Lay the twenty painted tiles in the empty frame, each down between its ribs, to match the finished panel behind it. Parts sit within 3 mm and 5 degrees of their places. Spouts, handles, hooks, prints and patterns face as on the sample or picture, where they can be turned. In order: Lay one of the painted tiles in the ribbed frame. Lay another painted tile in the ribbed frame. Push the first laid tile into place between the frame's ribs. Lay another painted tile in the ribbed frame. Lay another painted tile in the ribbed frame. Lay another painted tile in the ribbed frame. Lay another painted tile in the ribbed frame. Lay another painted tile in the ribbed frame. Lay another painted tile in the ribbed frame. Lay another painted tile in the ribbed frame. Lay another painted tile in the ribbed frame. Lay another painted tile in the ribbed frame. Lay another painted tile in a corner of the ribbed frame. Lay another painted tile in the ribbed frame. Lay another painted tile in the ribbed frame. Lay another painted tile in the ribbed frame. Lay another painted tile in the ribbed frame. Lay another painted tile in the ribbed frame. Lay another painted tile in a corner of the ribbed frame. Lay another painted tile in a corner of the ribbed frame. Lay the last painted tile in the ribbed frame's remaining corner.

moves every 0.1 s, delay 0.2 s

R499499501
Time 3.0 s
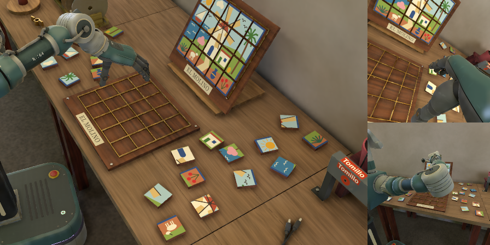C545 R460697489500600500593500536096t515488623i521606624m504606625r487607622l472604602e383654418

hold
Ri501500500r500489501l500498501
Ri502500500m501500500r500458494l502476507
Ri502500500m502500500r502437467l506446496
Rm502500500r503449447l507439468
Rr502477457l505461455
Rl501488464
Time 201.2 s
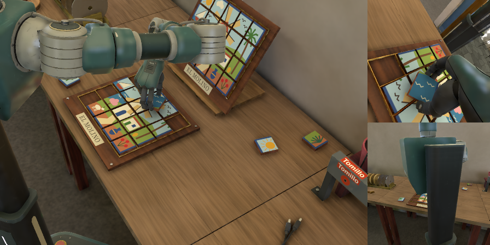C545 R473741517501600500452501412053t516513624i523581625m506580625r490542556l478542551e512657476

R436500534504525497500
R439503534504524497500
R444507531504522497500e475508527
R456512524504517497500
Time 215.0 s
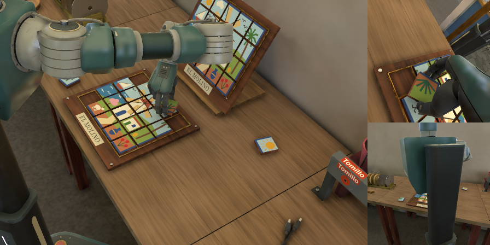C545 R483740509501600500458500409053t515512624i523580625m506580625r490542556l478542551e516653469

R430499522502519500500
R430499521503519499500
R430499521504519498500e480507528
R430501521504519497500
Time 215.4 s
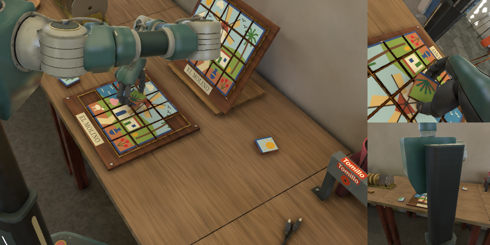C545 R457740519502600501436503423053t515512624i523580625m506580625r490542556l478542551e510657480

R433504521504518497500
R438508518504516497500
R452512514504513497500
R466515509504509497500
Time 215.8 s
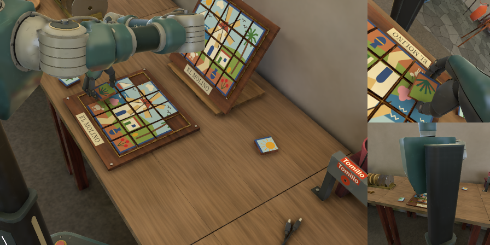C545 R432742527509600505420510441053t515512624i523580625m506580625r490542556l478542551e500661492

R483512505503505498500
R493505502
hold
hold
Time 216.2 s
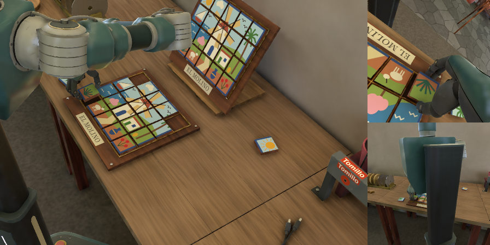C545 R423746530513599508416515448053t515512624i523580625m506580625r490542556l478542551e494663496

hold
hold
R499500499
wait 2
R499500499
hold
R499500500
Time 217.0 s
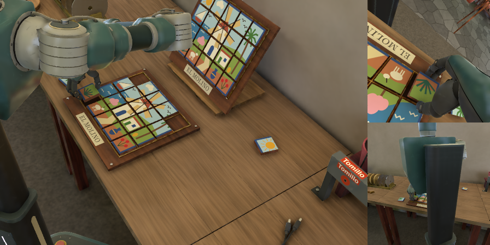C545 R423746530512599508416515448053t515512624i523580625m506580625r490542556l478542551e494663496

R499501499
R498503498500499500500
R498505497
R498507497
R498507498
R498506499
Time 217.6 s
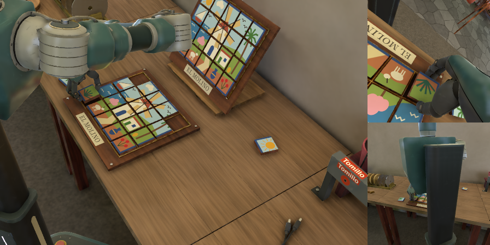C545 R423748529512599508416514447053t515512624i523580625m506580625r490542556l478542551e494664496

R499503500
hold
hold
hold
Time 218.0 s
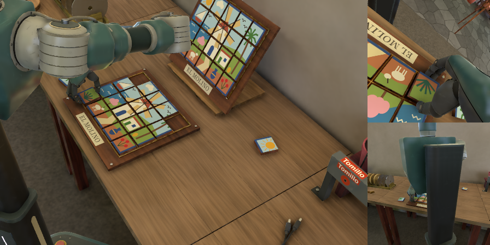C545 R423750529512599508416514447053t515512624i523580625m506580625r490542556l478542551e493665496

R499500499500499499500t500507500i500497500m500497500
R499501499t499500500i500499500m500499500
Rt500499500i500501500m500501500
Rt500499500i500502500m500502500
Rt500499500i500503500m500503500
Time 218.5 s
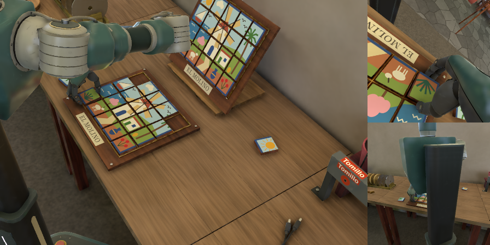C545 R423750529513599508417515446055t514511624i523581625m506581625r490542556l478542551e493665496

R499498499t500498500i500503500m500503500
R498493499t501493500i500508500m500507500r500500503l500499503
R498488500r500499504
R492483508499499502500r500498507l501498506
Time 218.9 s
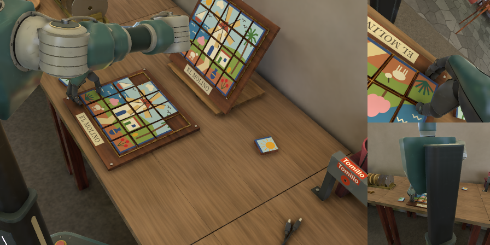C545 R423750529513599508417515446060t514509624i523584625m506584625r490542556l478542551e493665496

R485481518497497504500m500502500l500499503
R473485533495494506500r500500504l500500503
R465491544494492507500r500500502l500500502
R460500549495492506500r500500502
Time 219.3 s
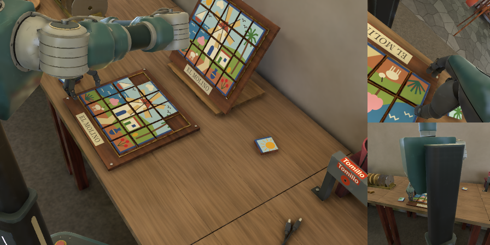C545 R419743534509599506418511444071t515503624i523590626m506590625r490540563l478540556e488664501

R461506546497492505500r500500502
R469513535499494503500l501500501
R480515523500496501500r500500501
R491511511t500501500
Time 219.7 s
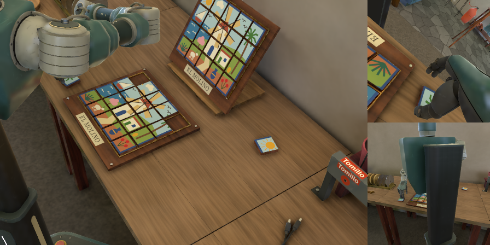C545 R404744553500600499424500435072t515503624i523590626m506590625r490541565l478540558e464669512

Rl500499501
R500501500
hold
hold
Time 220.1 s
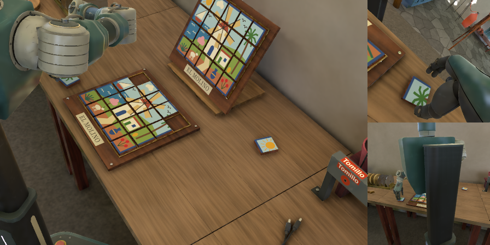C545 R401747557500600499426499433071t515504624i523590625m506590625r490540566l479539559e457670513

R500511499
R501521500
R500523500
R499515500
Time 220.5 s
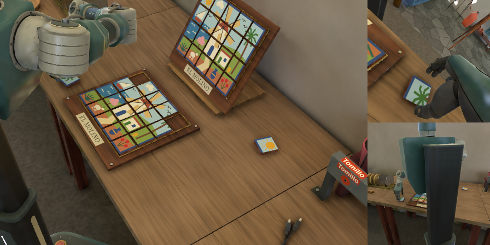C545 R401750557500600500426500433071t515504624i523590625m506590625r490540566l479539559e455672513

R499508499
hold
hold
R500500499t500503500i500498500m500497500
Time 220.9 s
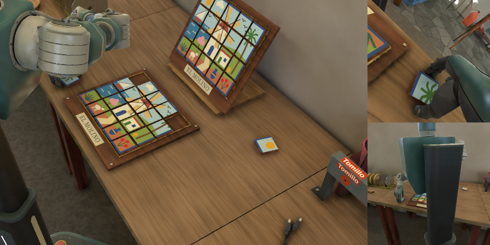C545 R401755558500600500426500433071t515503624i523590625m506590625r490540566l479539559e452674513

R500498499t500508500i500492500m500492500
Rt500512500i500489500m500488500
R499498498t500511500i500489500m500490500
Rt500503500i500499500m500499500r500500499
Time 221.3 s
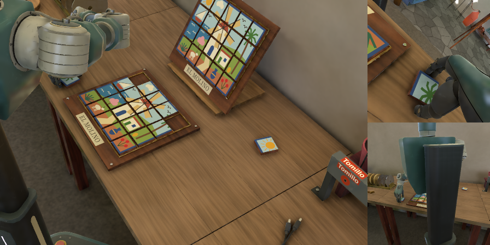C545 R401755558500600500426500433062t515508624i523585626m506585625r490540566l479539559e452674513

R499497499t500509499i500498500m500497499r500500497l500501498
R500489499t500513499i500497500m500496499l501500497
R501480498500499500500i500495500m500494499r500500497l501501497
R509472494500496500500t500513498i500492499m500492498r500500497l501501498
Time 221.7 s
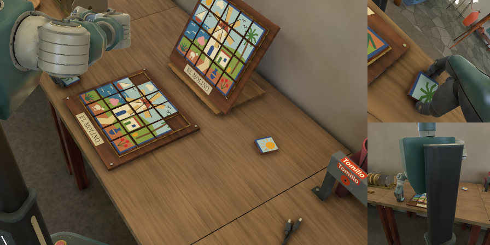C545 R401754558500600500426500433054t515513624i523582626m506582625r490540564l478539558e453673513

R518471488500492500500m500491498l500500498
R534477480501486500500r500500497l500500498
R545485473500481500500t501514499l500500498
R554493468500478499500m500493499r500500497l500501498
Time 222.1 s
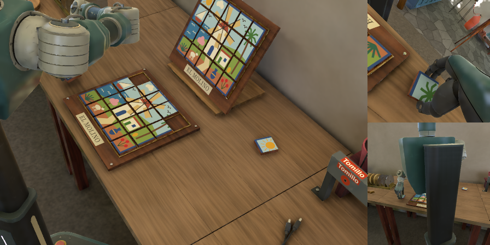C545 R406744555500600500431500428052t515513624i524580625m506581625r490540561l479540555e465667512

R556498467500477499500
R557501466500477499500t502514498r499501498l500501498
R556501466500476500500
R556500466500476500500
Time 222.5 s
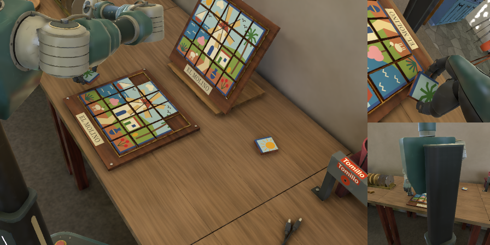C545 R427742542500600501455501411052t515513624i524580625m506580625r491540558l479541553e482664506

R557500467500476499500r500501499l500501499
R557500467500476499500
R556501467500476499500
R556500466502477499500r500501499
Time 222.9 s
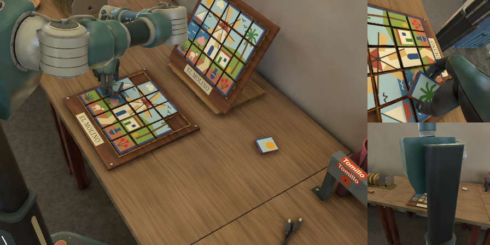C545 R450742529500600501486501401052t516513624i524580625m506580625r490542557l478542551e497659496

R557500466504477499500
R557500466505476500500
R556500466505476500500
R553502468505478501500
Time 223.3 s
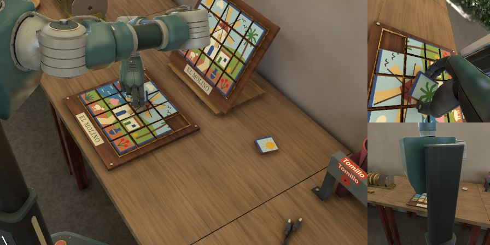C545 R473742515499600504519504402052t516513624i524580625m506580625r490542556l478542551e510653481

R549504471505480501500
R538508477505485501500
R525509484504489501500
R512507493
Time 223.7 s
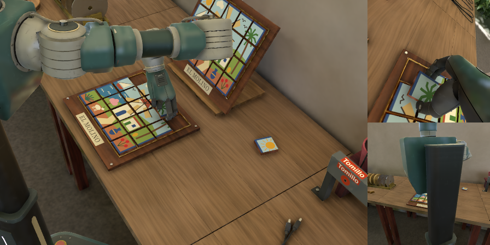C545 R493743503494599510546511412052t516513624i524580625m506580625r490543556l478542551e520649462

R503503498501498500500
R499500500
hold
hold
